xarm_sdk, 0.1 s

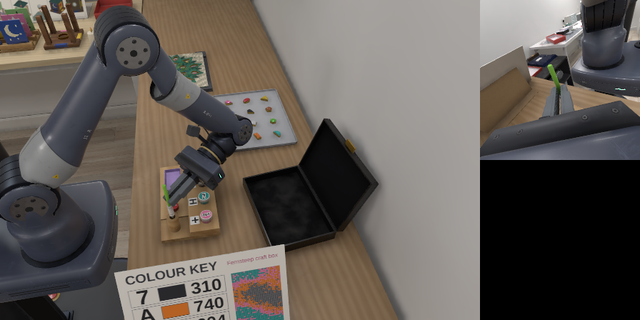R 336 -7 117, -75 -59 -30, -62 79 0, 7. Base. Camera 411 -554 758, 11 70 -70, 98 -17 -2
arm.set_servo_cartesian([335.7, -6.8, 117.2, 179.7, -72.7, -141.6])
arm.set_gripper_position(51)
base.move(0.0, 0.0, 0.0)

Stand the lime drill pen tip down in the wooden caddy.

arm.set_servo_cartesian([336.7, -7.1, 114.8, 179.8, -72.6, -141.7])
arm.set_gripper_position(54)
base.move(0.0, 0.1, 0.0)
